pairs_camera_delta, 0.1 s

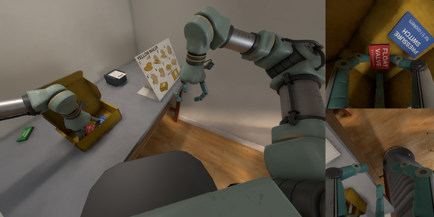R 105 -51 465, 0 69 73, 5 73 -69, 59, tips 0 -37 139, 33 19 139, -32 19 139. L -375 118 547, -9 64 76, 74 -47 49, 53, tips 0 35 146, 30 -17 147, -29 -17 147. Base. Camera 504, 0 -68 -73

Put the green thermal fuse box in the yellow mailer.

R: position x=+0 y=+0 z=+0 thumb thumb_x=+0 thumb_y=+1 thumb_z=-1 index index_x=+0 index_y=+0 index_z=+0 middle middle_x=+0 middle_y=+0 middle_z=+0 | L: position x=+1 y=-9 z=-10 grip=+1 thumb thumb_x=+0 thumb_y=+0 thumb_z=+0 index index_x=+0 index_y=+0 index_z=+0 middle middle_x=+0 middle_y=+0 middle_z=+0 | base forward=+0 left=+0 turn_left=+0.0
